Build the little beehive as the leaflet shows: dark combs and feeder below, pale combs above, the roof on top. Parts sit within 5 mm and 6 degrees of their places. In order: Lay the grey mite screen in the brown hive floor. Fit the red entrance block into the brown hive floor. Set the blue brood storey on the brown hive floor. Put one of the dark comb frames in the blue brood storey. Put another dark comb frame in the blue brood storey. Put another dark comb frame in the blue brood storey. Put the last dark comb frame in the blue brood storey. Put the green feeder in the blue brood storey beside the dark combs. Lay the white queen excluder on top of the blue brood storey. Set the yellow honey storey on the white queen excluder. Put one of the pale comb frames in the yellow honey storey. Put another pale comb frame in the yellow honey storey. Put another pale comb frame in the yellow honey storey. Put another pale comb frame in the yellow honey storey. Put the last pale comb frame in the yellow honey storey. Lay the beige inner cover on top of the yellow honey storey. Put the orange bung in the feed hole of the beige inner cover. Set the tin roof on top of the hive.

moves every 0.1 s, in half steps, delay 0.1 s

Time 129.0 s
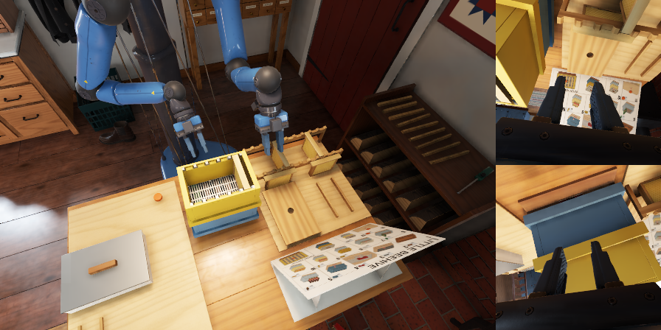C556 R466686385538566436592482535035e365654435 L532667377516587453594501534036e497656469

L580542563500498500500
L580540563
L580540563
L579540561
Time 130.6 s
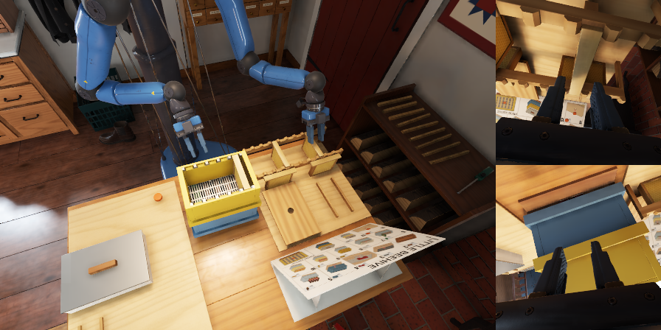C556 R466686385538566436592482535035e365654435 L578695412518587453593500536036e508662489

L499538498
L498536501
L498522501
hold
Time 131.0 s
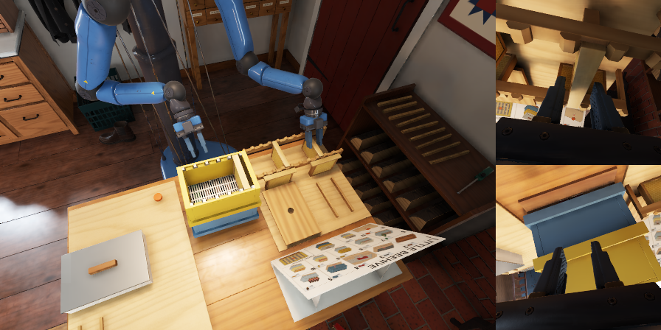C556 R466686385538566436592482535035e365654435 L578703412519587453593500537036e506662490

hold
L501500502500500500464
hold
hold
hold
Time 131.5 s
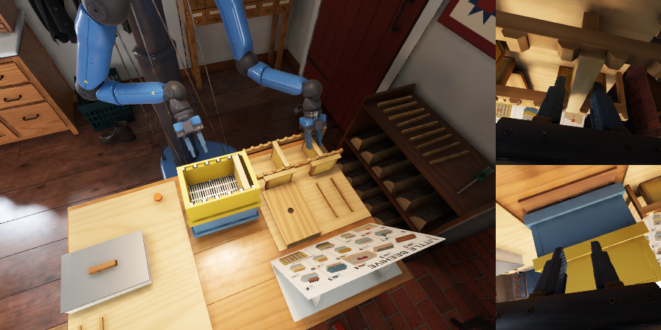C556 R466686385538566436592482535035e365654435 L578704412519586453593500537029e506662490

hold
hold
L500494500
L500474500
L500448500
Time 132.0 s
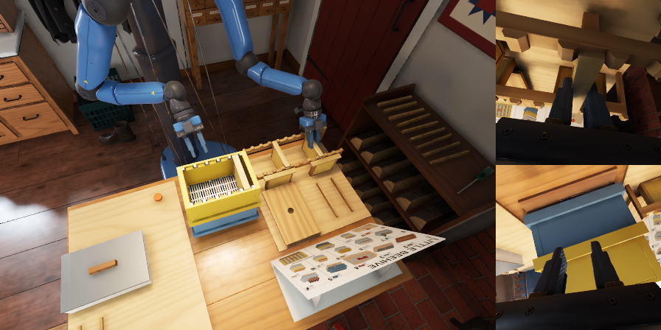C556 R466686385538566436592482535035e365654435 L578704412519586453593500537019e506662490

L500420500
L499400498
L496398495
L488406491
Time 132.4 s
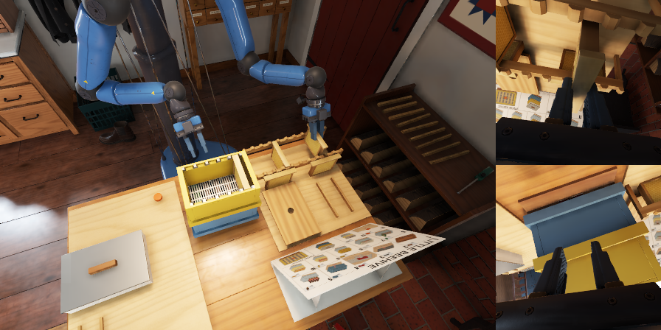C556 R466686385538566436592482535035e365654435 L578687412519586453593500537019e509661488

L465428474
L442448455500502500500
L425456444
L419458440
